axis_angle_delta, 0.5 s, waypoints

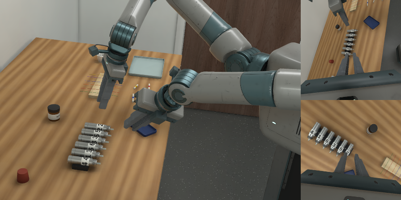R 429 -557 121, 14 -20 -97, -52 -85 10, 29. L 538 -310 193, 0 -67 -75, -77 48 -42, 16. Camera 1325 427 876, -66 -57 -48, -68 73 8

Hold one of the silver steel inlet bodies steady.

right position: 2.1 -1.5 -4.3; rotation: -0.18 -0.49 -0.85 18.3
left position: -5.2 -11.2 -8.5; rotation: -0.63 0.63 0.45 36.5
